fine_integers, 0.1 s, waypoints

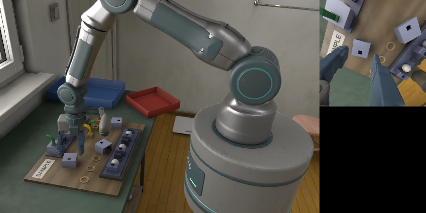R 513 -267 83, -1 1 -100, -99 14 1, 61. Base. Camera 436 630 777, -21 -85 -49, -98 20 7
51261,-26663,8275,20551,-23679,-224,6097,0,0,0

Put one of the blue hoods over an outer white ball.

52141,-26723,7622,20735,-23582,-124,6097,-1,3,1
